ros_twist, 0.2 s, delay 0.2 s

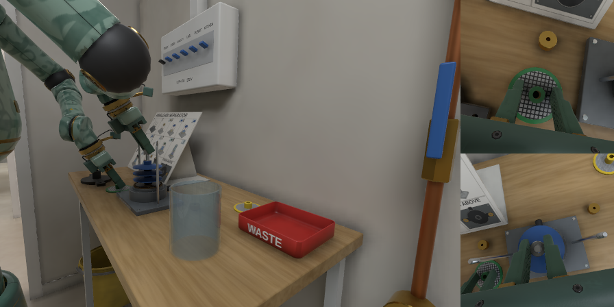R 414 2 153, 53 0 -85, 0 -100 0, 19. L 373 162 23, 52 0 -85, 1 -100 0, 38. Base. Camera 177 -655 240, 63 77 -14, 78 -63 3

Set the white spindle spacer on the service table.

right_twist: {linear: {x: -0.090, y: -0.154, z: 0.038}, angular: {x: 0.00, y: 0.00, z: 0.00}}
right_gripper: {position: 0.000}
left_twist: {linear: {x: -0.006, y: -0.077, z: 0.203}, angular: {x: 0.00, y: 0.00, z: 0.00}}
left_gripper: {position: 0.038}
cmd_vel: {linear: {x: 0.000, y: 0.000}, angular: {z: 0.00}}
